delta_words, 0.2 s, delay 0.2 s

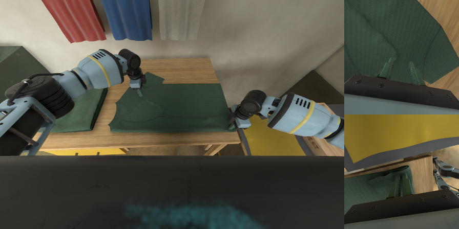R 315 554 280, 1 100 0, 2 0 -100, 7. L -181 495 481, 1 100 9, -3 -9 100, 40. Base. Head 0 57. Camera 1352, 0 84 54, 100 0 0

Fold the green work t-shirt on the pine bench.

R right 1 up 18 away 2 cw 1 open 1 L right 1 down 3 tipnear 1 close 14
